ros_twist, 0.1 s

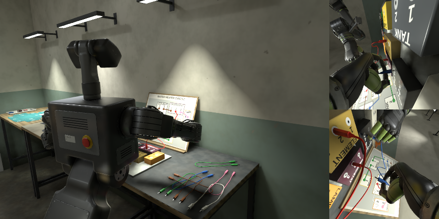R 512 57 162, 83 -35 -43, 43 90 10, 0, tips 18 35 106, 19 55 108, 7 45 63, -10 43 56, -22 42 51. L 507 200 77, 70 -48 -53, 50 86 -12, 1, tips 20 -34 107, 23 -56 109, 7 -45 63, -10 -43 56, -22 -42 51. Base. Camera -566 -607 564, 87 46 -21, 46 -89 -4

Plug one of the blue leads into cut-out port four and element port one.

right_twist: {linear: {x: 0.000, y: 0.000, z: 0.000}, angular: {x: 0.00, y: 0.00, z: 0.00}}
right_gripper: {position: 0.000}
right_thumb: {thumb_x: 0.000, thumb_y: 0.000, thumb_z: 0.000}
right_index: {index_x: 0.000, index_y: 0.000, index_z: 0.000}
right_middle: {middle_x: 0.000, middle_y: 0.000, middle_z: 0.000}
right_ring: {ring_x: 0.000, ring_y: 0.000, ring_z: 0.000}
right_little: {little_x: 0.000, little_y: 0.000, little_z: 0.000}
left_twist: {linear: {x: -0.007, y: -0.001, z: -0.009}, angular: {x: 0.00, y: 0.00, z: 0.00}}
left_gripper: {position: 0.000}
left_thumb: {thumb_x: 0.000, thumb_y: 0.000, thumb_z: 0.000}
left_index: {index_x: 0.000, index_y: 0.000, index_z: 0.000}
left_middle: {middle_x: 0.000, middle_y: 0.000, middle_z: 0.000}
left_ring: {ring_x: 0.000, ring_y: 0.000, ring_z: 0.000}
left_little: {little_x: 0.000, little_y: 0.000, little_z: 0.000}
cmd_vel: {linear: {x: 0.000, y: 0.000}, angular: {z: 0.00}}
